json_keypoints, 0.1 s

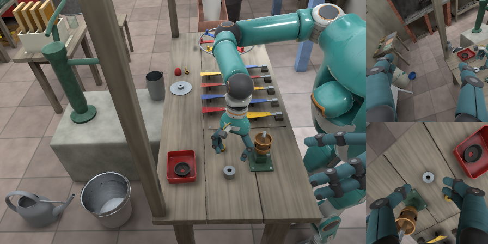R 475 3 944, 12 13 -98, 66 -75 -2, 63, tips 0 -41 146, 12 39 146, -12 39 146. L 461 301 1269, 84 -33 -42, -50 -77 -39, 126, tips 0 75 145, 12 -74 147, -12 -74 147. Camera 715 518 1657, -13 -69 -71, -96 27 -9
{"right": {"points": [460.0, -12.7, 1061.8, 447.3, 34.9, 944.7, 502.0, -28.0, 942.9], "thumb": [0.0, -41.1, 145.5], "index": [11.5, 39.4, 146.5], "middle": [-11.5, 39.4, 146.3]}, "left": {"points": [360.0, 340.2, 1319.4, 424.9, 244.2, 1240.0, 497.8, 356.9, 1297.7], "thumb": [0.0, 75.2, 145.4], "index": [11.5, -74.1, 146.5], "middle": [-11.5, -74.1, 146.5]}}

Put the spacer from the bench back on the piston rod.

{"right": {"points": [462.8, -10.8, 1026.0, 451.1, 36.3, 908.5, 504.5, -28.5, 907.2], "thumb": [0.0, -41.5, 145.6], "index": [11.5, 40.2, 146.5], "middle": [-11.5, 39.7, 146.3]}, "left": {"points": [360.4, 340.2, 1318.7, 425.1, 244.1, 1239.2, 498.2, 356.7, 1296.8]}}
